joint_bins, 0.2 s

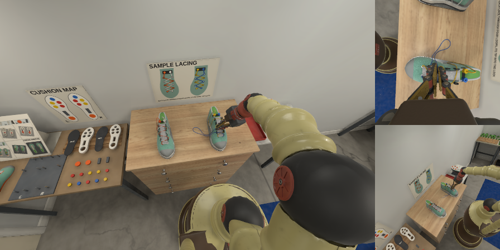R joints 22 -37 69 92 27 50 -137, 462 -70 1071, 27 26 -93, 95 10 31, 2. Torso joints 248. Camera 42 187 1729, 57 -9 -82, -16 -99 0

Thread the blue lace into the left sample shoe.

130 129 128 127 128 128 126 0 128
